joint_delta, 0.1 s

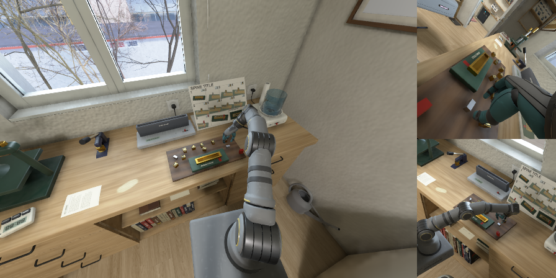R joints 22 62 3 49 30 87 -120, 554 -89 63, 0 0 -100, -7 100 0, 19, tips 13 17 105, 13 62 105, 5 36 62. Torso joints 570. Camera 19 142 683, 68 -14 -72, -20 -98 0

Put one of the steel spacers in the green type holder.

R502493500524502484493501t500499500i500501500m500500499
